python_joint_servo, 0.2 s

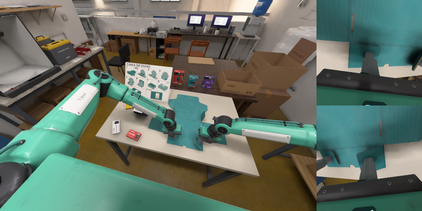R joints 86 46 -118 114 81 -48 68, 480 -164 45, -1 28 -96, 0 -96 -28, 0. L joints 85 20 -119 104 77 -45 89, 479 -9 21, 0 -27 -96, 1 -96 27, 0. Torso joints 748. Base. Camera 132 19 680, 67 16 -73, 24 -97 0
right.servo_j([1.494, 0.811, -2.052, 1.981, 1.410, -0.845, 1.181])
right.gripper.move(0.000)
left.servo_j([1.483, 0.347, -2.085, 1.813, 1.344, -0.791, 1.551])
left.gripper.move(0.000)
torso.move(0.748)
base.move(0.000, 0.000, 0.000)

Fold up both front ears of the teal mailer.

right.servo_j([1.472, 0.769, -2.074, 1.951, 1.384, -0.808, 1.207])
left.servo_j([1.474, 0.344, -2.088, 1.805, 1.340, -0.786, 1.549])
torso.move(0.747)
